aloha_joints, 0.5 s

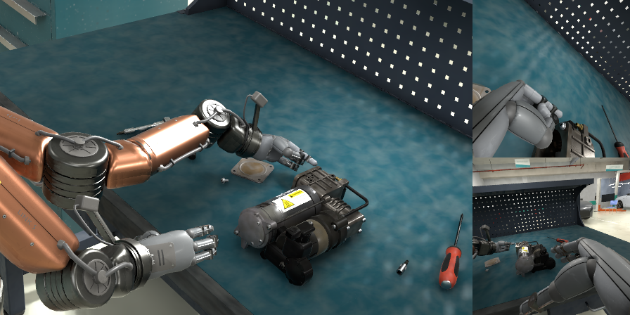R joints 2 27 -11 115 -89 -51 96, 503 -84 177, -4 86 -51, 97 15 17, 81, tips 13 -10 103, 18 89 104, 3 90 105, -11 90 102. L joints -25 106 -104 87 -23 -48 -146, 713 314 73, 91 -37 -18, -25 -85 47, 0, tips 18 -37 67, 14 -40 105, 5 -37 63, -9 -34 56. Torso joints 25. Camera 592 -946 874, -1 84 -54, 99 8 9
[-0.433, 1.845, -1.815, 1.520, -0.408, -0.840, -2.541, 0.00, 0.018, -0.037, 0.067, 0.014, -0.040, 0.105, 0.005, -0.037, 0.063, -0.009, -0.034, 0.056, 0.039, 0.470, -0.199, 2.009, -1.553, -0.890, 1.681, 1.00, 0.013, -0.010, 0.103, 0.018, 0.089, 0.104, 0.003, 0.090, 0.105, -0.011, 0.090, 0.102, 0.025]

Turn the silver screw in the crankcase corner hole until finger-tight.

[-0.472, 1.847, -1.810, 1.535, -0.427, -0.823, -2.524, 0.00, 0.018, -0.038, 0.067, 0.015, -0.040, 0.104, 0.005, -0.037, 0.063, -0.009, -0.034, 0.056, 0.039, 0.470, -0.199, 2.009, -1.553, -0.891, 1.681, 1.00, 0.013, -0.010, 0.103, 0.018, 0.089, 0.104, 0.003, 0.090, 0.105, -0.011, 0.090, 0.102, 0.025]
